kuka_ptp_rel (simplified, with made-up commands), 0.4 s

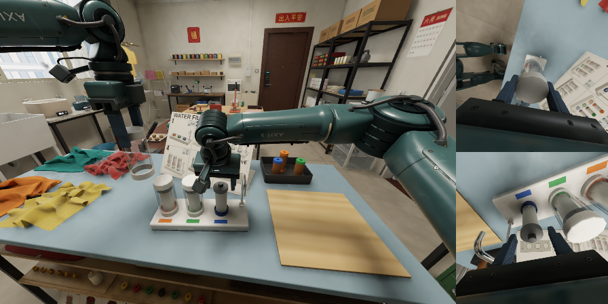R joints 110 16 -98 99 -91 86 -86, 474 -19 138, 34 -7 -94, 20 98 0, 63. L joints 139 29 -120 78 -49 98 126, 476 186 297, -1 0 -100, 100 -7 -1, 55. Torso joints 295. Base. Head -5 28. Camera 120 -8 432, 88 -8 -46, -9 -100 0

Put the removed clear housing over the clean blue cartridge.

R: PTP_REL {A1 4.11, A2 0.03, A3 3.78, A4 0.21, A5 4.65, A6 4.27, A7 -0.15}
L: PTP_REL {A1 -0.02, A2 -0.16, A3 0.05, A4 -0.09, A5 0.06, A6 0.01, A7 0.08}
L: GRIP(44.8)
